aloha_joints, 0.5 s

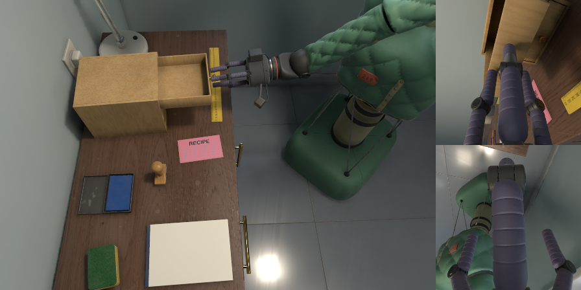R joints 35 2 8 102 -19 58 -26, 369 -497 196, 0 0 -100, 0 -100 0, 102. L joints -36 53 37 64 -3 -44 -60, 642 -341 135, 75 -65 -12, -53 -48 -70, 35. Torso joints 155. Camera 1063 57 824, -34 -32 -88, -68 73 0
[-0.620, 0.927, 0.641, 1.112, -0.046, -0.775, -1.042, 0.34, 0.608, 0.032, 0.133, 1.781, -0.336, 1.016, -0.457, 1.00, 0.155]

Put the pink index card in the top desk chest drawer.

[-0.621, 0.918, 0.643, 1.120, -0.047, -0.775, -1.042, 0.34, 0.608, 0.031, 0.133, 1.782, -0.336, 1.016, -0.456, 1.00, 0.155]
